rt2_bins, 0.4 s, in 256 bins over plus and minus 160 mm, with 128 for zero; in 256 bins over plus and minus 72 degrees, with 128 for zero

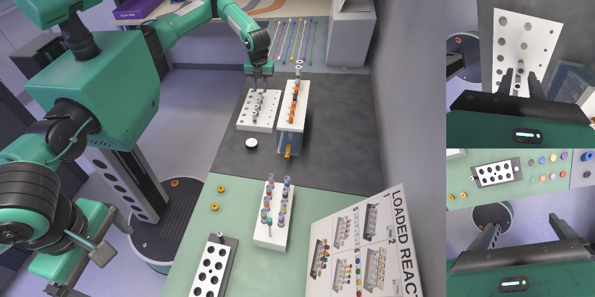R 381 -479 321, 0 0 -100, 0 -100 0, 110. L 483 331 108, 0 0 -100, 100 0 0, 31. Base. Camera 680 -546 748, -30 61 -74, 95 28 -15

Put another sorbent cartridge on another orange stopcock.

0 128 128 128 128 128 128 0 128 128 108 128 127 127 184 128 128 128
